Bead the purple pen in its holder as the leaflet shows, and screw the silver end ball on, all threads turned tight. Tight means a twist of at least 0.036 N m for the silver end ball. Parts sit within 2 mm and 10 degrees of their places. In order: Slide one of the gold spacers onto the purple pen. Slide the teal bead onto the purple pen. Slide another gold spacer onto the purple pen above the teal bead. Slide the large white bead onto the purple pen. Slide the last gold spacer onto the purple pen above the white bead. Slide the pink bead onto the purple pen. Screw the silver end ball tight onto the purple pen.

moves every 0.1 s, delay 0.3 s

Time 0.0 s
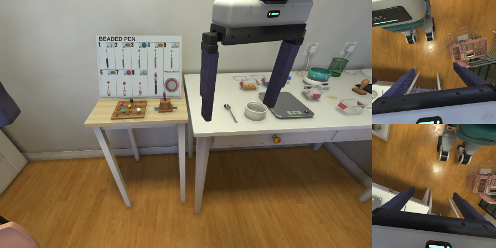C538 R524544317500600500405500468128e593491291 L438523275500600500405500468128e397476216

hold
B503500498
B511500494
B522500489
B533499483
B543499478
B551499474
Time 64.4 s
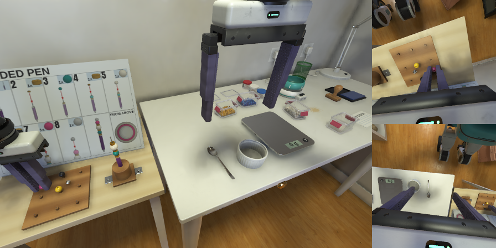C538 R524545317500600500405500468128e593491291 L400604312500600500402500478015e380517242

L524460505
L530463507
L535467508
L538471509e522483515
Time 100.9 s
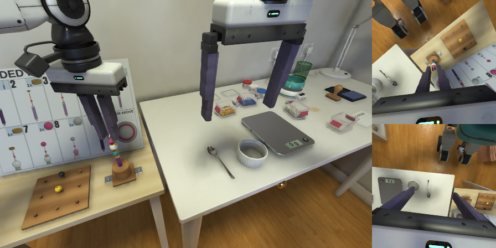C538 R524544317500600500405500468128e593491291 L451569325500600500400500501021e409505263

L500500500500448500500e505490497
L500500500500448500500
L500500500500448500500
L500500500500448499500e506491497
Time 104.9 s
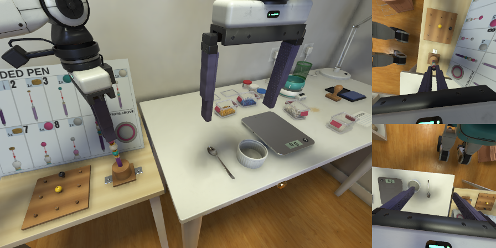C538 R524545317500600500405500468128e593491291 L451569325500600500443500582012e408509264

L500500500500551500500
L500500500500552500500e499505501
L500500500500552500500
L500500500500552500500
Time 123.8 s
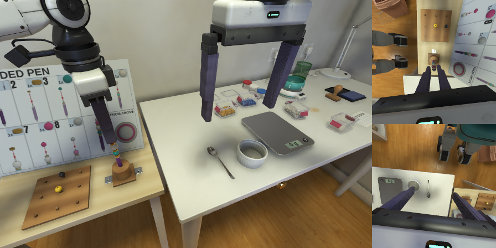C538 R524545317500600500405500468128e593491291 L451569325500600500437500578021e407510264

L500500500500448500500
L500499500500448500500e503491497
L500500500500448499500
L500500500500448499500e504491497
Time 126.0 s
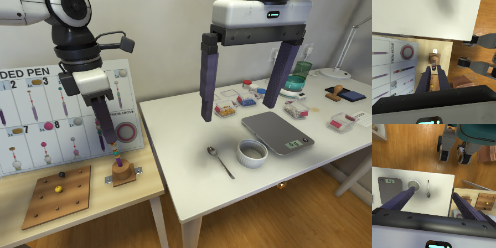C538 R524545317500600500405500468128e593491291 L451569325500600500558500418018e415495260

hold
L500500500500511500496e500499499
L500500500500531500500
L500500500500545500500
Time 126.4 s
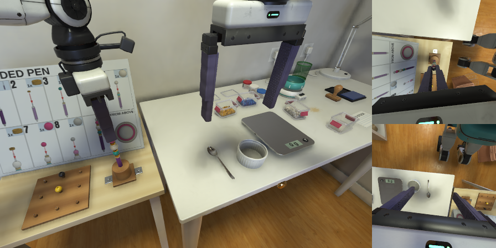C538 R524545317500600500405500468128e593491291 L451569325500600500558500418012e415495260

L499500500500549500500e494508502
L499500500500548500500
L500500499500548500500
L500500499500549500500e496508503
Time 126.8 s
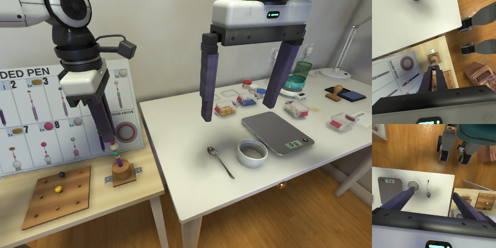C538 R524545317500600500405500468128e593491291 L451569325500600500511500401012e413497260

L500500500500549500500
L500500500500549500500
L500500500499548500500e498507503
L500500500500548501500
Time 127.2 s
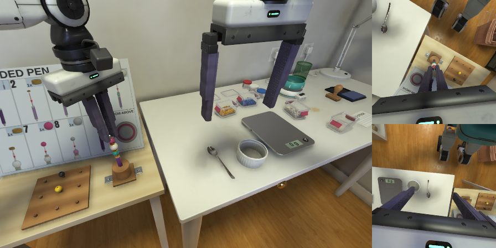C538 R524544317500600500405500468128e593491291 L451569325500600501440501420012e410500261

L500501500500549501500
L499501500500549500500e498506502
L499500500500549500500
L500500500500549501500
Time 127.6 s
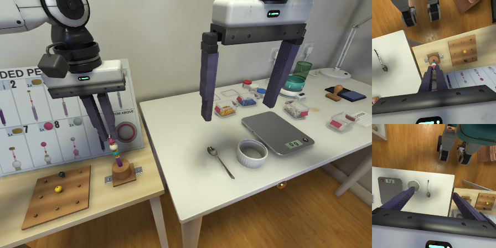C538 R524545317500600500405500468128e593491291 L451569325500600500402500483012e409504262

L500500500500549501500e498507502
L500500500500548500500
L500500500500548500500e498505501
L500500500500549500500
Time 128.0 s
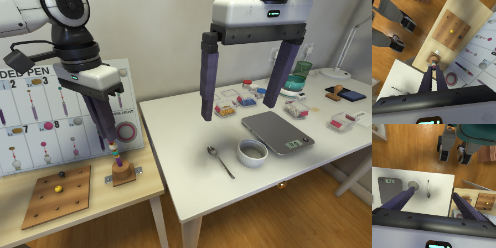C538 R524544317500600500405500468128e593491291 L451569325500600500417500555012e408508263

L500500500500549500500
L500500500500549500500e499504501
L500500500500549500500
L500500500500537500500
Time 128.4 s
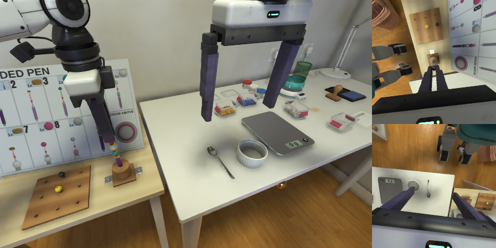C538 R524545317500600500405500468128e593491291 L451569325500600500477500597012e407511264

L499500500500517500500
hold
hold
hold
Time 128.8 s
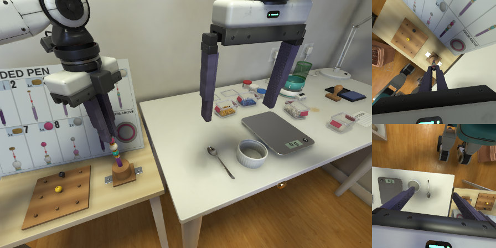C538 R524545317500600500405500468128e593491291 L451569325500600500537500593012e407513265

L500500500500500500490
hold
hold
hold
hold
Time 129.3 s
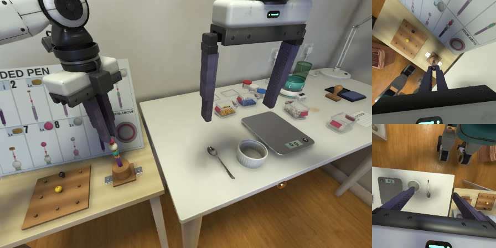C538 R524545317500600500405500468128e593491291 L451569325500600500538500592012e406513265

hold
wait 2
L500500500500504500500
L500500500500510500500
L500500500500514500500
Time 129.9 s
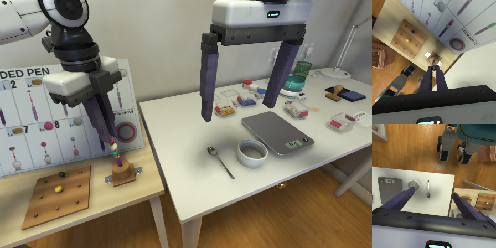C538 R524545317500600500405500468128e593491291 L451569325500600500538500593012e406513265

L500500500500515500500
L500500500500515500500
L499500500500515500500
L499500500500515500500
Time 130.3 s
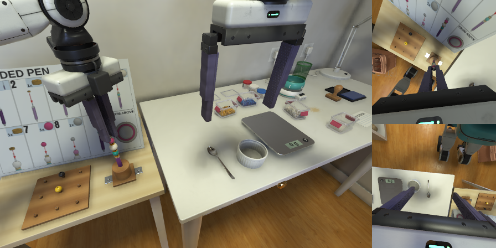C538 R524545317500600500405500468128e593491291 L451569325500600500550500587012e406514265

L500500500500514501500
L500500500500511501500
L500500500500507500500
L499500500500505500500
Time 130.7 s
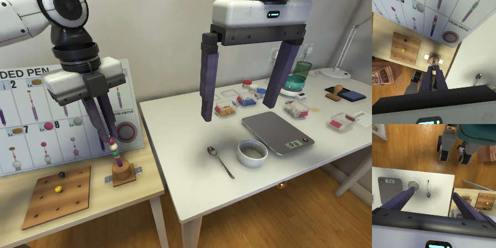C538 R524545317500600500405500468128e593491291 L451569325501600500568499573012e406515265

L500500500500505500500
L500500500500505500500
L500500500500505500500
L500500500500505500500
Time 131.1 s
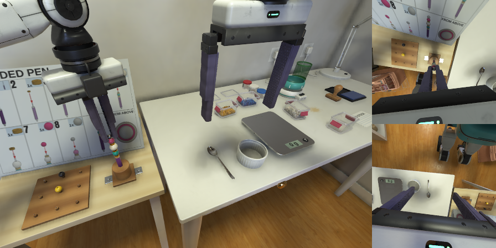C538 R524545317500600500405500468128e593491291 L451569325500600500577500564012e406516266

L499500501500505500500
L499500501500505500500
L500500500500505501500
L500500500500505501500
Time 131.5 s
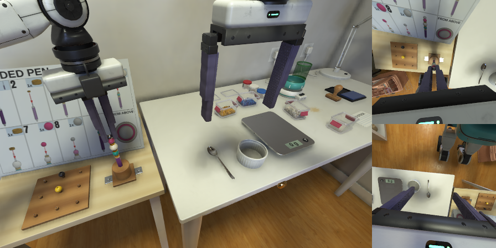C538 R524545317500600500405500468128e593491291 L451569325500600500582500558012e406516266

L500500500500505500500
L499500500500505500500
L500500500500505500500
L500500500500505500500
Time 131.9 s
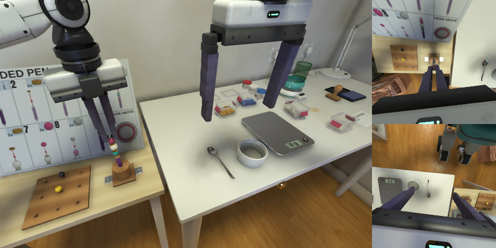C538 R524545317500600500405500468128e593491291 L451569325500600500586500551012e406516266

L500500500500505500500
L500500500500505500500
L500500500500506500500
L500500500500506500500
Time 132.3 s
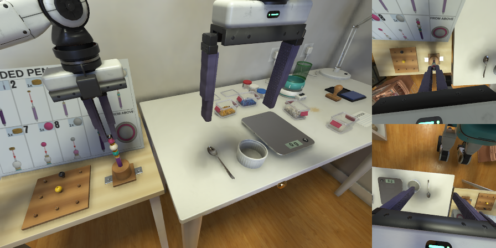C538 R524545317500600500405500468128e593491291 L451569325500600500589500545012e406517266

L500500500500505500500
L500500500500505500500
L500500500500505500500
L500500500500505500500
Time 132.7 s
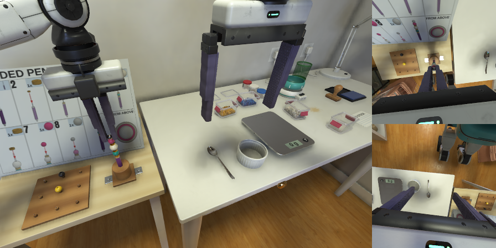C538 R524545317500600500405500468128e593491291 L451569324500600500593500537012e406517266

L500500500500505500500
L500500500500505500500
L500500500500505500500
L500500500500505500500
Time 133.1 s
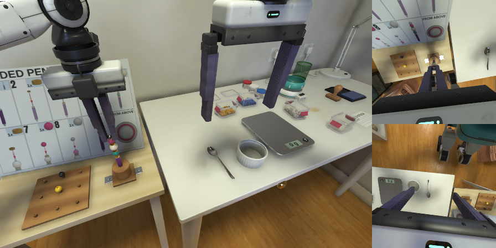C538 R524545317500600500405500468128e593491291 L451569324500600500595500530012e406517266

L500500500500505500500
L500500500500506500500
L500500500500506500500
L500500500500505500500
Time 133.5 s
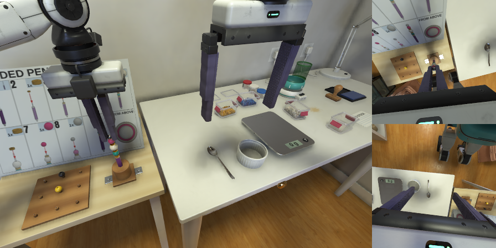C538 R524545317500600500405500468128e593491291 L451569324500600500597500523012e406518266

L500500500500504500500
hold
hold
L500500500500500500510
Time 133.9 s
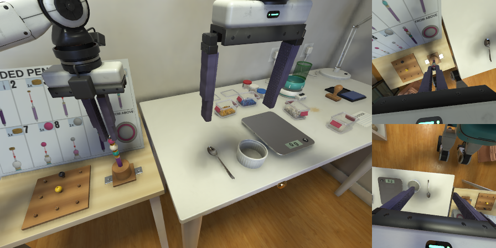C538 R524545317500600500405500468128e593491291 L451569324500600500599500515012e406518266

L500500500500500500508
hold
hold
hold
hold
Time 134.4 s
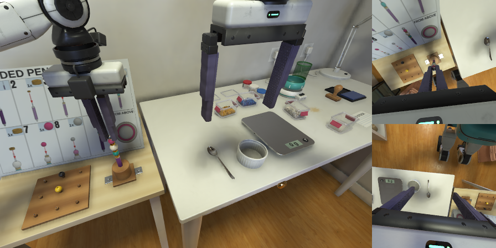C538 R524545317500600500405500468128e593491291 L451569324500600500599500513013e406518266

hold
hold
hold
L500500500500487500500
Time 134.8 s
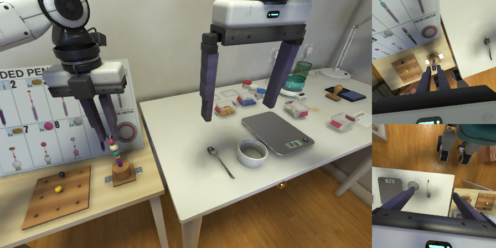C538 R524545317500600500405500468128e593491291 L451569324500600500599500513020e406518266

L499500500500463500500
L499500500500447500500
L499500499500442500500
L500500499500442500500
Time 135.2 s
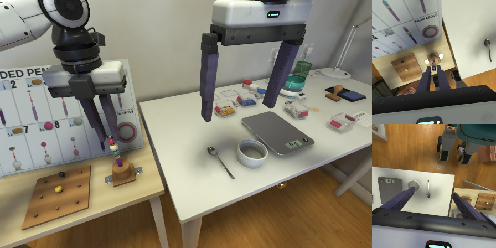C538 R524545317500600500405500468128e593491291 L451569324500600500598500521020e406518266

L500500500500442500500
L500500500500442500500
L500500500500442500500
L500500500500442500500
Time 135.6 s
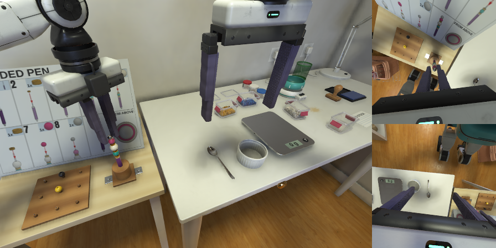C538 R524545317500600500405500468128e593491291 L451569324500600500548500588020e405518266

L500500500500442500500
L499500500500442500500
L499500500500442500500
L500500501500442499500
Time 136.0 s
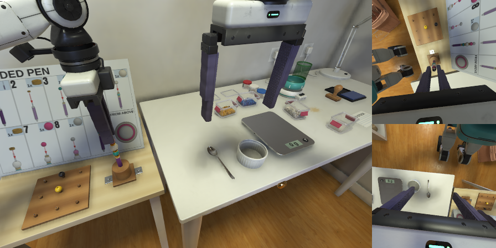C538 R524545317500600500405500468128e593491291 L451569324500600501462499592020e406517266

L500500501500442499500
L500500500500455500500
L500500499500479500500
hold
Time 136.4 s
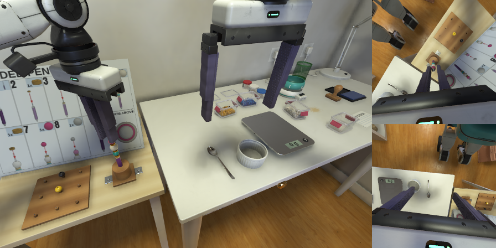C538 R524545317500600500405500468128e593491291 L451569324500600501404500528020e406517266

L500500500
L501500500499500500500
hold
L500500500500500500500
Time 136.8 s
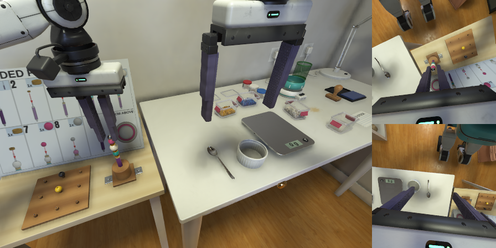C538 R524545317500600500405500468128e593491291 L451569324500600501401500487020e405516266

hold
hold
L500500500500500500480
hold
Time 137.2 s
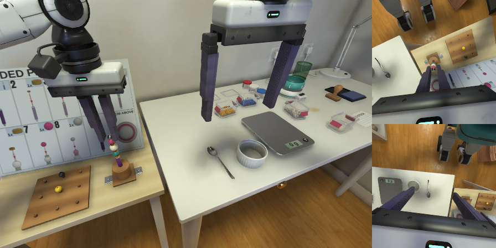C538 R524545317500600500405500468128e593491291 L451569324500600500401500487020e406516266

hold
hold
hold
hold
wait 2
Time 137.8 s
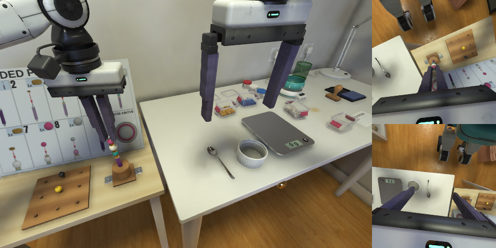C538 R524545317500600500405500468128e593491291 L451569324500600500401500487012e406516266

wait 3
L500500500500509500500
L500500500500524500500
L500500500500535500500
L500500500500497500500
hold
hold
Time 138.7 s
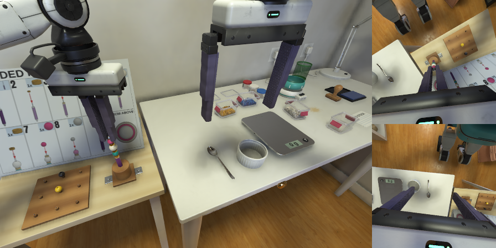C538 R524545317500600500405500468128e593491291 L451569324500600500400500504012e406517266

hold
hold
L500500500500500500510
L500500500500500500508
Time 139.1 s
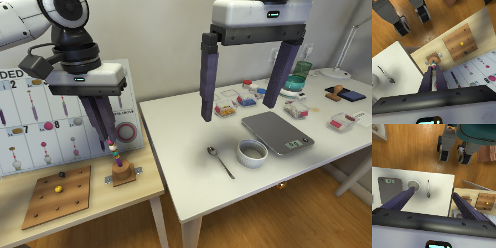C538 R524545317500600500405500468128e593491291 L451569324500600500400500501012e406518266

hold
hold
hold
hold
hold
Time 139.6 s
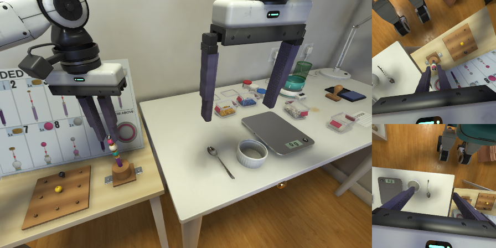C538 R524545317500600500405500468128e593491291 L451569324500600500400500501022e406518266

hold
L500500500500499500500
L500500500500498500500
hold
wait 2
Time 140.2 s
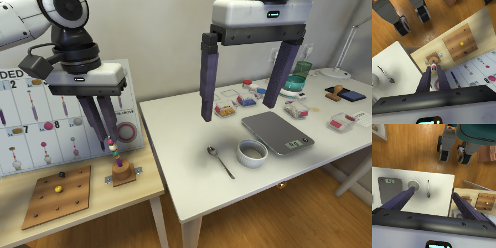C538 R524545317500600500405500468128e593491291 L451569324500600500400500501020e406518266

hold
hold
L500500500500500500480
hold
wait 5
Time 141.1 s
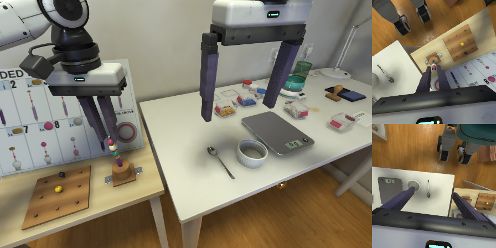C538 R524545317500600500405500468128e593491291 L451569324500600500400500499012e406518266

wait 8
L500500500500502500500
L500500500500506500500
L500500500500509500500
L500500500500510500500
L500500500500510500500
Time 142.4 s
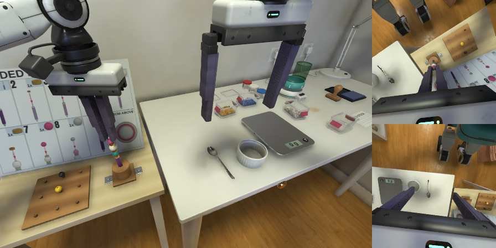C538 R524545317500600500405500468128e593491291 L451569324500600500400500502012e406518266

L500500500500511500500
L500500500500500500500
hold
hold
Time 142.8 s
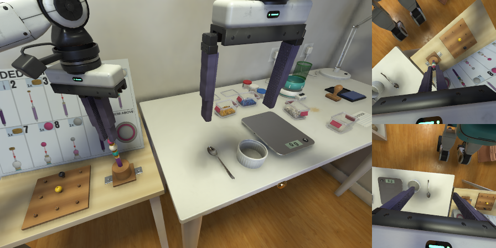C538 R524545317500600500405500468128e593491291 L451569324500600500402500517012e406518266

hold
hold
L500500500500500500510
L500500500500500500508
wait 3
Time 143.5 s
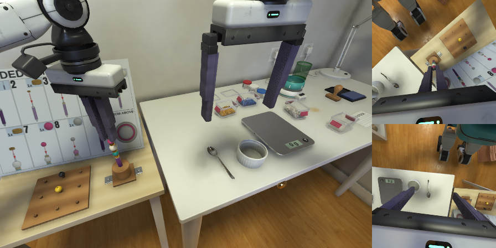C538 R524545317500600500405500468128e593491291 L451569324500600500401500515012e406518266

hold
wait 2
L500487500500500500540
L499473499
L497462495e505473493
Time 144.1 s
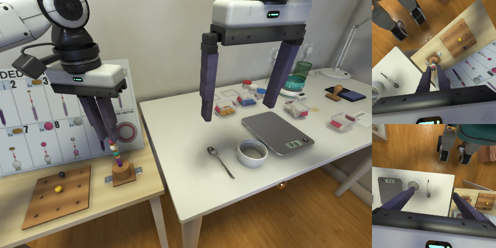C538 R524545317500600500405500468128e593491291 L451569324500600500401500515020e406518266

L493457491e502463486
L486459484e494466481
L481466478e488472477
L482476480e487480478
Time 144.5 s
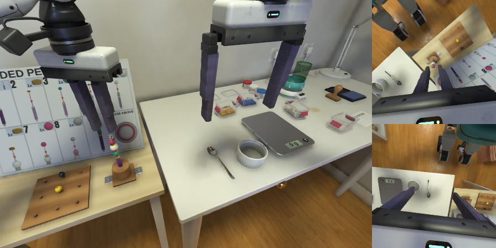C538 R524545317500600500405500468128e593491290 L450559323500600500401500515038e407512265

L487485485e490487484
L493493492e495493491
L497498497
hold
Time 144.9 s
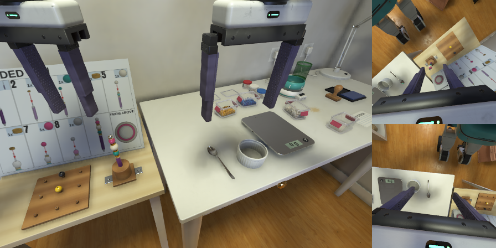C538 R524545317500600500405500468128e593491291 L443544315500600501401500515060e403499256

hold
hold
hold
hold
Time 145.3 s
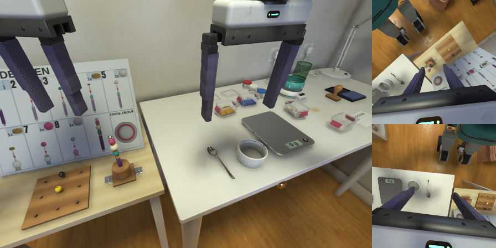C538 R524545317500600500405500468128e593491291 L441542313500600500401500515060e402497253

hold
hold
hold
hold
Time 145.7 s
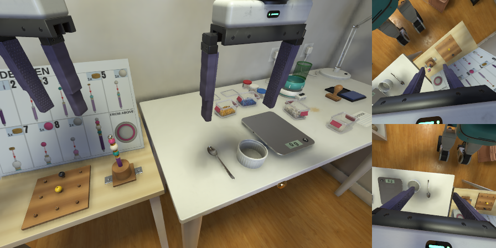C538 R524545317500600500405500468128e593491291 L441542313500600500401500515060e402497253

hold
hold
hold
hold
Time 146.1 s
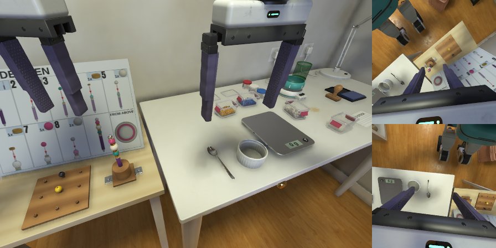C538 R524545317500600500405500468128e593491291 L441542313500600500401500515060e402497253

done
